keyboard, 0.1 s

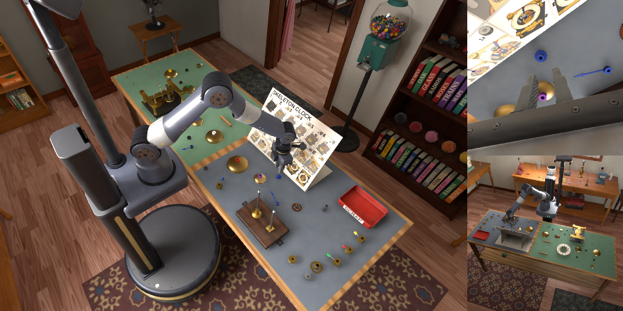R 198 1014 779, 0 100 0, 35 0 -94, 25. Base. Camera 1099, 0 77 64, 100 1 0

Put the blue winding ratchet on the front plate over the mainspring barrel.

> d1 f6 w1
